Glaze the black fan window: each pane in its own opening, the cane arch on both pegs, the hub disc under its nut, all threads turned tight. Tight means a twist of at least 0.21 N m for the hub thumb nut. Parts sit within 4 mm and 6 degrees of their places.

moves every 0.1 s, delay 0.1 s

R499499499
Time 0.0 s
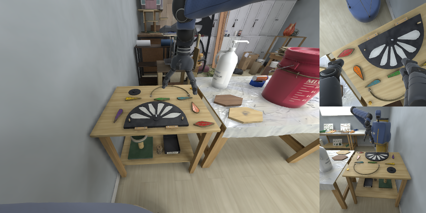C539 R527575389500600499412500547152t500408677i515590678m485590678e597468306 E527538

R499497500
R498493500e499496502
R498488499e499490502
R498483499e500485502
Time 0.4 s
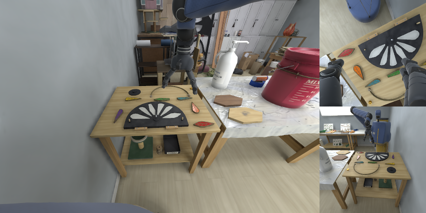C539 R527575389500600499412500547152t500408677i515590678m485590678e597468305 E527538

R499479499e500482502
R499474500e499479501
R499474500e499479501
R498475499e499480501
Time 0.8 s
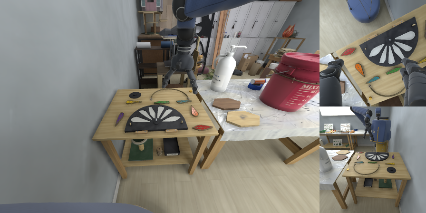C539 R527574389500600500412500547152t500408677i515590678m485590678e597468305 E527538

R498477499e499481501
R499480500e499482502
R499480500e500482502
R498479499e500482502
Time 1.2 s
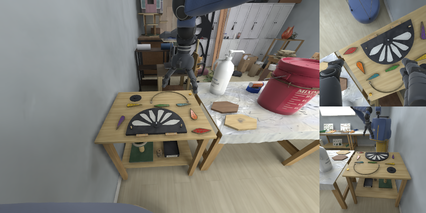C539 R527573389500600499412500547152t500408677i515590678m485590678e597467305 E527538

R498479499e500482502
R498479499e499482502
R499480499e500482502
R499480500e500482502
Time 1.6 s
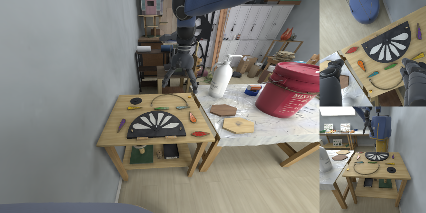C539 R527573389500600499412500547152t500408677i515590678m485590678e597467305 E527538

R499479500e500482502
R498479499e499482502
R498480499e499482502
R498480499e500482502
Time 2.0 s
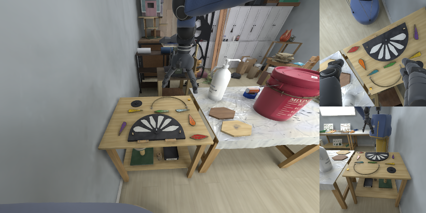C539 R527573389500600499412500547152t500408677i515590678m485590678e596467305 E527538

R498479500e500482502
R498478500e500482502
R499480499e500482502
R499483499e501484503
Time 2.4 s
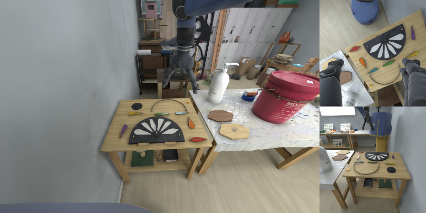C539 R527573389500600499412500547152t500408677i515590678m485590678e597468305 E527538

R498488499e501488504
R498494500
hold
hold
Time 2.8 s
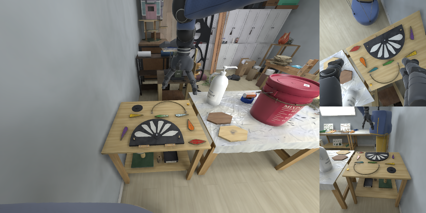C539 R527575389500600499412500547152t500408677i515590678m485590678e597468305 E527538

hold
hold
hold
B502502505
B508508518
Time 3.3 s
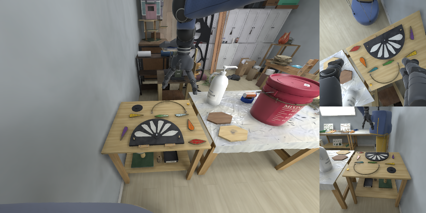C538 R527575389500600500412500547152t500408677i515590678m485590678e597468306 E527538

B515515533
B520521547
B524526558
R497499499 B528530565
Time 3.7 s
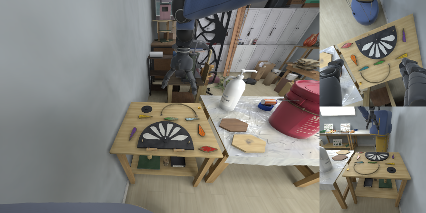C538 R526575390500600499412500547152t500408677i515590678m485590678e595469307 E527538

B529532569
B528531569
B526529563
B523525554
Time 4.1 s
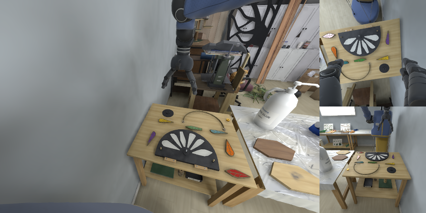C539 R527575388500600499412500547152t500408677i515590678m485590678e597468304 E527538

B519519542
B512512528
B505506512
hold
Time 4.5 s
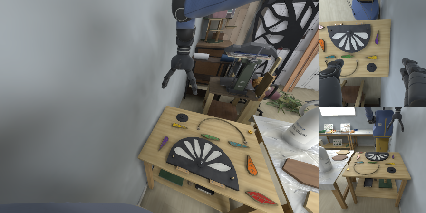C539 R527575388500600499412501547152t500408677i515590678m485590678e597468303 E527538

hold
hold
hold
hold
